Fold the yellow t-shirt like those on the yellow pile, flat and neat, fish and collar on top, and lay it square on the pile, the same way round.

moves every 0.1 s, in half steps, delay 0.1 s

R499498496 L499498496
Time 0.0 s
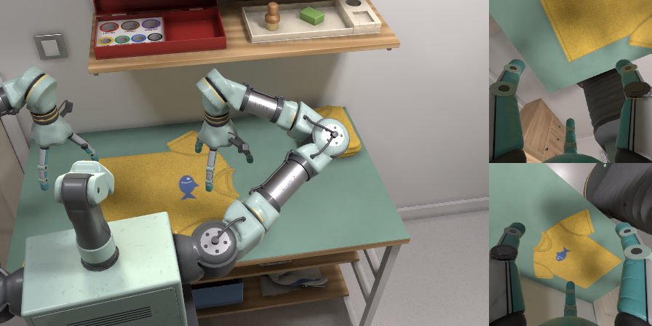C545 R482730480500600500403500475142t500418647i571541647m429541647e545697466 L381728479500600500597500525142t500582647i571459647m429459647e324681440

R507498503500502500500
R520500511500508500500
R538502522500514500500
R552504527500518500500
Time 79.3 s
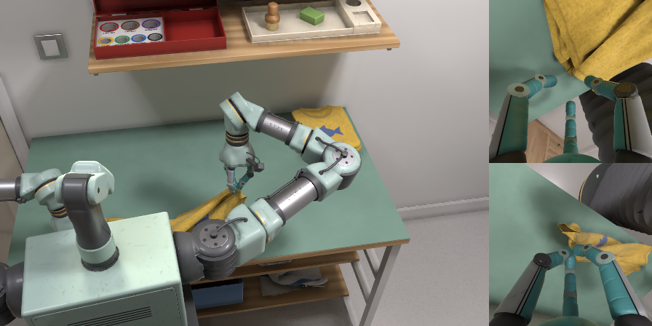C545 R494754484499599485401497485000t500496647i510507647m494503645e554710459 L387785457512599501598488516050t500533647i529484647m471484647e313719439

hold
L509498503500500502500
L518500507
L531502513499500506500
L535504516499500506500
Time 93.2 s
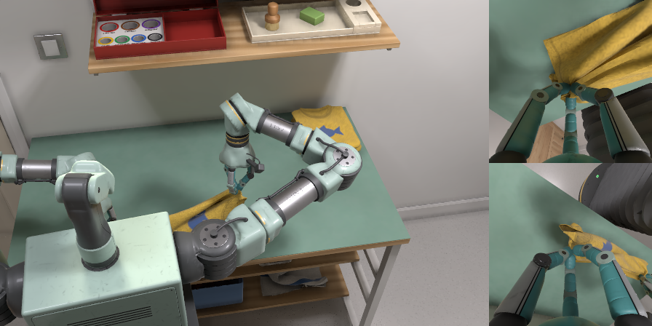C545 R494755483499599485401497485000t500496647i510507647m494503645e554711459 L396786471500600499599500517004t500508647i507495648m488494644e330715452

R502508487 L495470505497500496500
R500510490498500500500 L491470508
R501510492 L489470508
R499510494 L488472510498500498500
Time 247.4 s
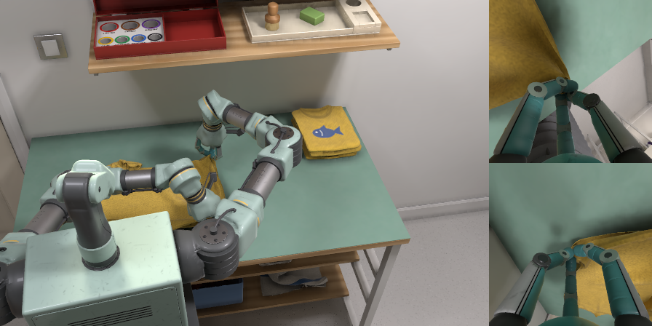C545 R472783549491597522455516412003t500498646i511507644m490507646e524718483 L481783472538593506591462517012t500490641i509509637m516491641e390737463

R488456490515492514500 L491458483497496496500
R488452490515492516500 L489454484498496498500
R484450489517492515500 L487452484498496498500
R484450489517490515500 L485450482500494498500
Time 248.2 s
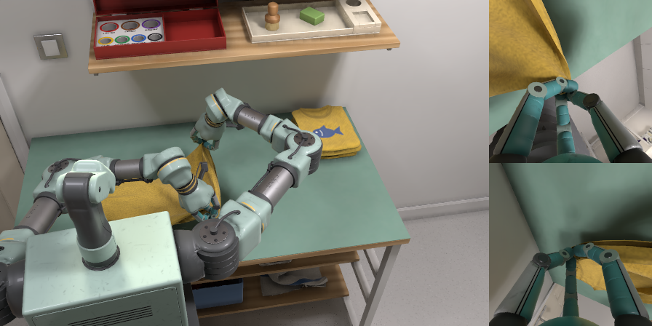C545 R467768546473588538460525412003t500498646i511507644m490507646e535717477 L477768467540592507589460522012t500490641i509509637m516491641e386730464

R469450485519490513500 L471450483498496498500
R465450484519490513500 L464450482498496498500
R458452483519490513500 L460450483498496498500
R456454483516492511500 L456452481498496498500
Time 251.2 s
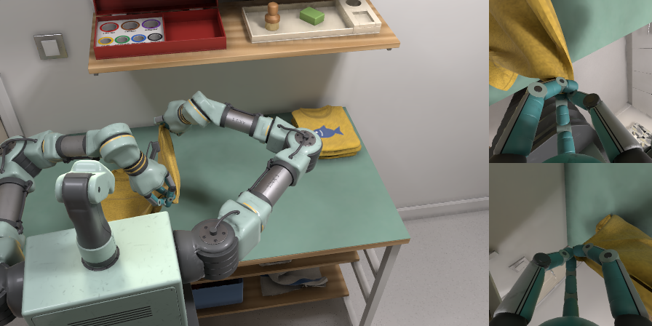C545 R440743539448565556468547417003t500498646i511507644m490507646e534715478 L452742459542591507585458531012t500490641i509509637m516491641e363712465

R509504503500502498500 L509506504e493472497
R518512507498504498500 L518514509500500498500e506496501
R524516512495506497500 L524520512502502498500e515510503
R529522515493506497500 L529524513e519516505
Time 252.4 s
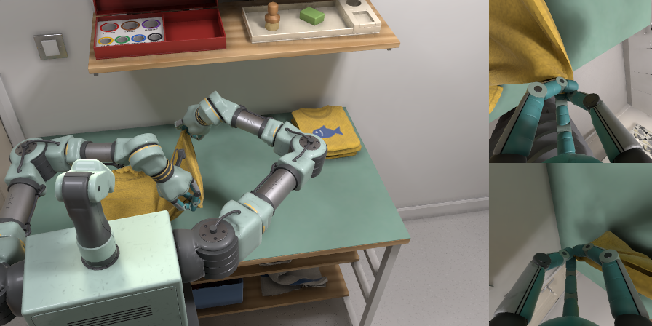C545 R456756547458574553464540416003t500498646i511507644m490507646e537717475 L467756467545589507585455528012t500490641i509509637m516491641e371715466

R547544522488508492500 L548546520503504495500
R544544520488508492500 L548548518503504495500
R546544520488508490500 L548548516505504495500
R544544519490508490500 L545548514505504495500
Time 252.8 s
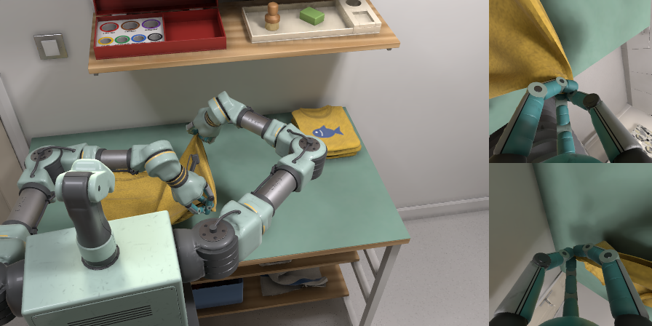C545 R464764551464580549462535415002t500498646i511507644m490507646e537719475 L476764471548588507584452525012t500490641i509509637m516491641e378721466

R544544517490508490500 L545548514505504493500
R544546517488508490500 L545548514
R544546517488508490500 L545548512503502493500
R541546515488508490500 L543546511503504495500
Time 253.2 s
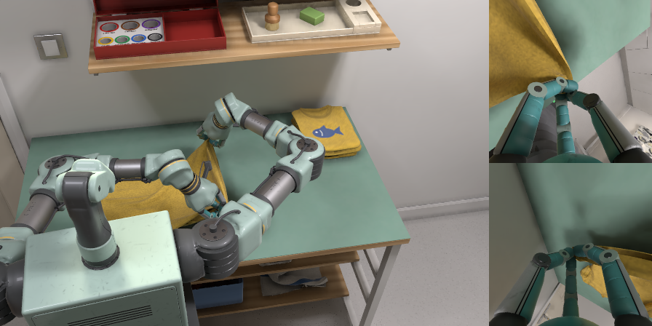C545 R472773555471585545460532414002t500498646i511507644m490507646e536721476 L484773474551586508583449522012t500490641i509509637m516491641e384728465

R541546515490506490500 L541546511505504495500
R537544514490506490500 L539544511505504495500
R535542512490506490500 L536544510505502495500
R532540510490506490500 L534540510503502493500
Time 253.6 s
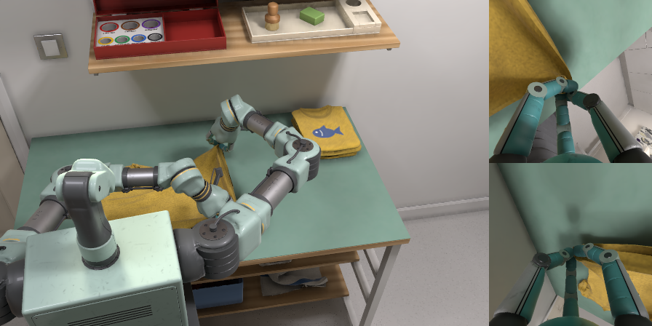C545 R480781558478589540458528414002t500498646i511507644m490507646e534722477 L492782476553584508582446519012t500490641i509509637m516491641e390734463

R532538508490506490500 L532540508503504493500
R530536509490504490500 L530538507503504495500
R526534508492504491500 L525534506503502495500
R523530506493504493500 L525530502503502495500
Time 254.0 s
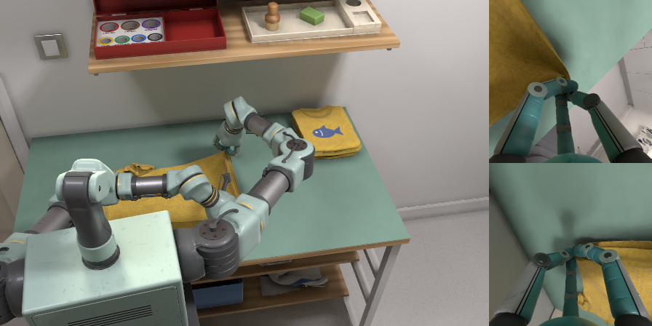C545 R485789560485593535457525413002t500498646i511507644m490507646e531724479 L498789478556583508581444516012t500490641i509509637m516491641e395740461

R519526505495504493500 L521526502
R517522503495502493500 L518524501504502497500
R514518501495502495500 L514520501504502497500
R510512500 L510514500
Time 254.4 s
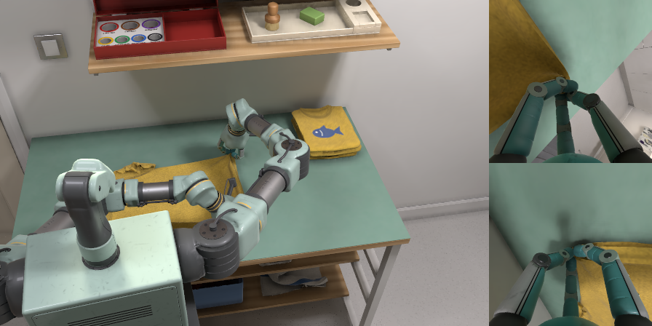C545 R489794561489594531456524413002t500498646i511507644m490507646e528726480 L502794479557581509580442515012t500490641i509509637m516491641e399744459

hold
R502500498500500498500
hold
hold
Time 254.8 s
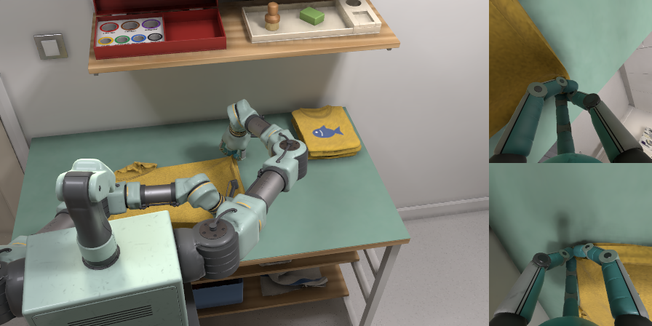C545 R490796561490595530456523413002t500498646i511507644m490507646e527726481 L503796479558581509580441514012t500490641i509509637m516491641e400745458

hold
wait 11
R497500496 L497498496
R497506496 L497500496
R497512496 L498502498
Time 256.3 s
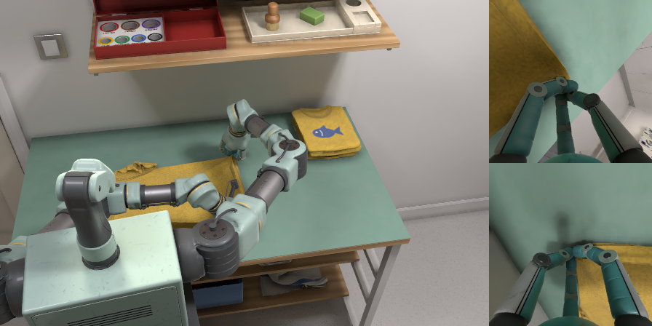C545 R490796561490595530456523413001t500498646i510506644m490507646e527726481 L503796479558581509580441514012t500490641i509509637m516491641e400745458

R498512498 L498504498502500500500
hold
hold
R499496496500498500500
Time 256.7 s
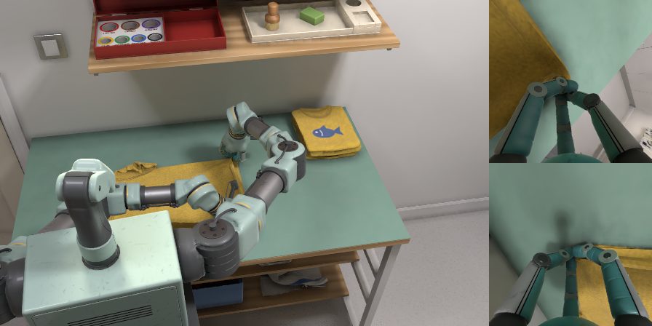C545 R490798561490595530456523413001t500498646i510506644m490507646e526728481 L502797479558581510580441513012t500490641i509509637m516491641e400746458

hold
hold
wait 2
Rt500519486i480488485m525484480 Lt500491492i487498494m512521482
Rt500501495i493495495m511492492 Lt500508500i497493501m497511495
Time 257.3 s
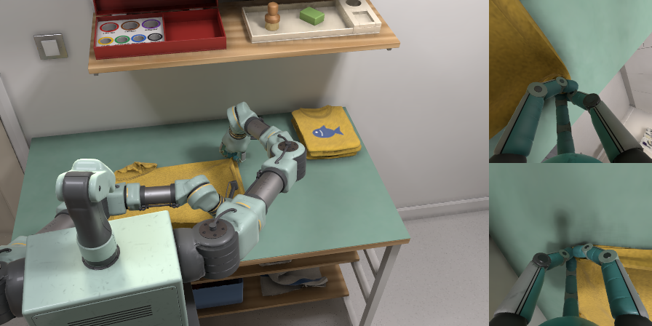C545 R490798561490595530457523413001t500498646i510506644m490507646e526728481 L502797479558581510580441513012t500490641i509509637m516491641e400746458

Rt500481500i509505501m492503499 Lt500529505i511485507m473497505
Rt500476501i515509503m485508501 Lt500534506i518480509m465492507
Rt500476502i517510504m482510503 Lt500528505i519476509m463491507
Rt500488501i510506502m489506502 Lt500516501i511482504m472495502
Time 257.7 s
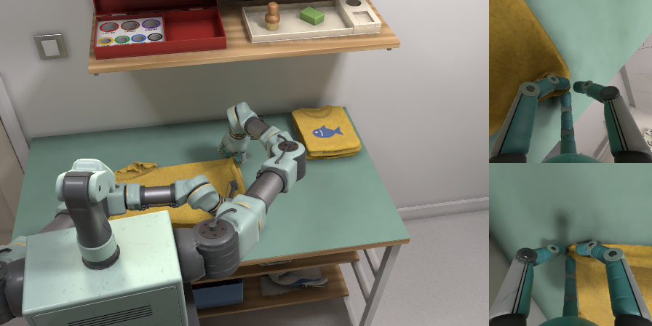C545 R490798561490595530457523413028t500478646i519511645m481511645e526728481 L502797479558581510580441513021t500519646i521496644m491488645e400746458

Rt500497500i503502501m496502501 Lt500507500i502492501m487499501
Li498498500m496501501
hold
Li498501500
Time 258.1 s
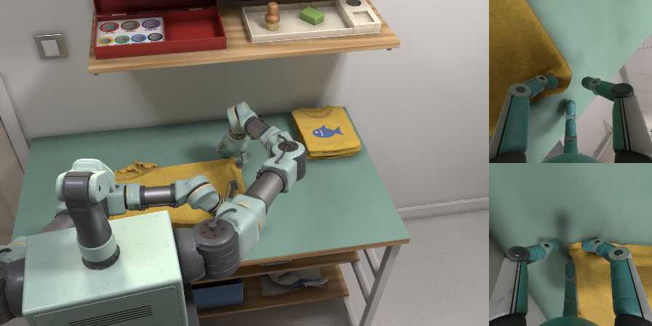C545 R490798561490595530457523413042t500471647i525514647m474514647e526728481 L502797479558581510580441513044t500529647i527485647m474485647e400746458

Lm501500500
hold
hold
hold
Ri501501500
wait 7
R499492496 L499492496
R500488498i500501500 L499486496
R500482498500502500500 L499480496
R500480498 L498478498
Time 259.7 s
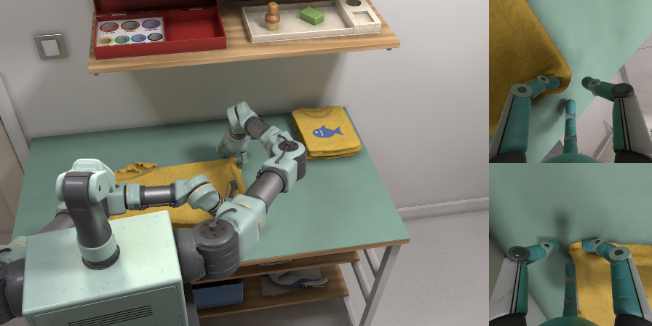C545 R490798561490595530457523413043t500471647i525515647m474514647e527727481 L502796479558581510580441513042t500529646i525485647m475485647e400745458

R499476496498502500500i500499500 L498476498
R499476496 L495474497500500502500
R499474496 L495472495e501492504
R499472496498500500500 L493470495498500502500e501488506
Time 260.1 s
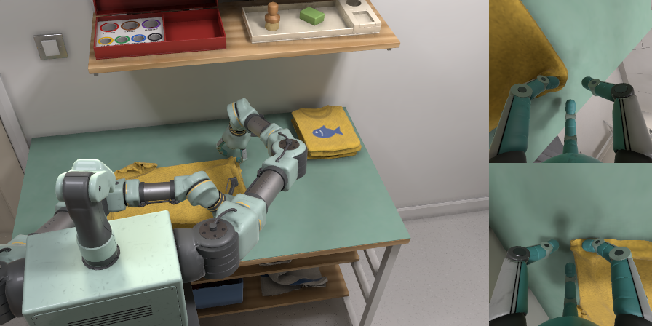C545 R490795561490595529456522413043t500471647i525515647m474514647e527726481 L502793479558581510580441513042t500529646i525485647m475485647e399743459

R501470496 L493470497498500502500
R501470496498500498500 L491468497
R501470496498500498500 L491470496501500504500
R499470494496500499500 L489470496501502504500
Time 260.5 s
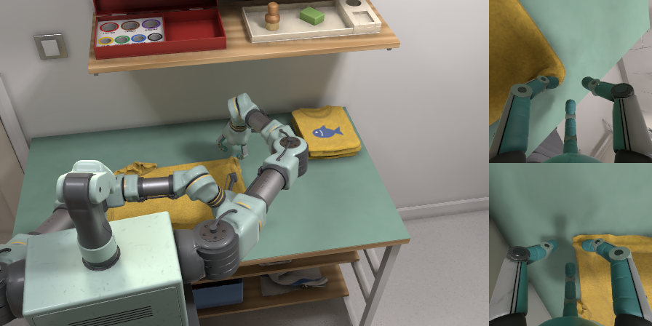C545 R491790561490595528456521413042t500471647i525514647m474514647e527724481 L501788479557582509581443514042t500529646i525485647m475485647e399740460

R501470492496498499500 L485470495499502506500
R502470487496498499500 L476470492501504506500
R505468481496496499500 L463470486502506510500
R506468475496496499500 L450470481504508511500
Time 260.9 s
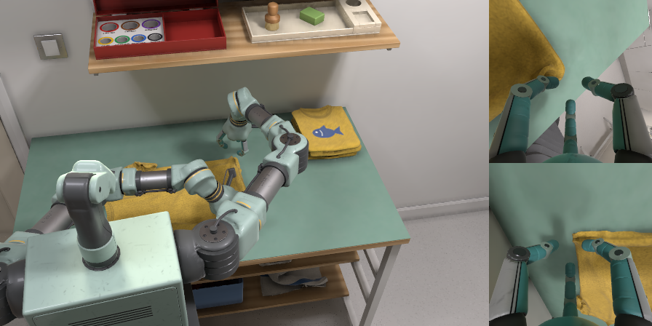C545 R491786560491596526457519412042t500471647i525514647m474514647e527721481 L499783479554584509583445513042t500529646i525485647m475485647e398736461

R508466466495494497500 L435470475505512515500
R511466459495492497500 L424470473505514517500
R512468451495492497500 L413472471506518521500
R511470447495490497500 L409474468506520521500
